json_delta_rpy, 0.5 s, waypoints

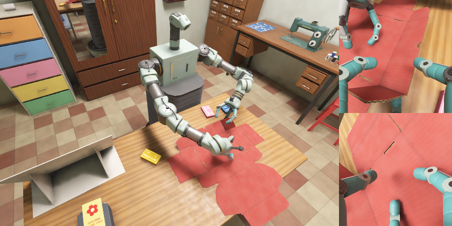R 632 -32 27, -12 66 -74, 16 -73 -67, 64, tips 0 -41 146, 39 18 146, -32 17 146. L 493 50 81, 22 -76 -61, -74 -54 40, 74, tips 0 41 146, 36 -21 146, -47 -25 147. Base. Camera 942 -610 876, -59 37 -71, 53 85 1

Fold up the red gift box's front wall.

{"right": {"position": {"x": -1.1, "y": -0.6, "z": -14.5}, "rotation": {"roll": -0.4, "pitch": 0.4, "yaw": 0.0}, "grip": 0.66, "thumb": {"thumb_x": 0.0, "thumb_y": 0.0, "thumb_z": 0.4}, "index": {"index_x": 7.2, "index_y": 19.6, "index_z": 1.0}, "middle": {"middle_x": -18.9, "middle_y": 21.8, "middle_z": 1.0}}, "left": {"position": {"x": 2.6, "y": -2.0, "z": 2.9}, "rotation": {"roll": -0.4, "pitch": -0.3, "yaw": -0.1}, "grip": 0.38, "thumb": {"thumb_x": 0.0, "thumb_y": -0.2, "thumb_z": -0.1}, "index": {"index_x": 0.2, "index_y": -0.2, "index_z": 0.0}, "middle": {"middle_x": 25.8, "middle_y": 12.1, "middle_z": -4.5}}, "base": {"forward": 0.0, "left": 0.2, "turn_left": 0.0}}
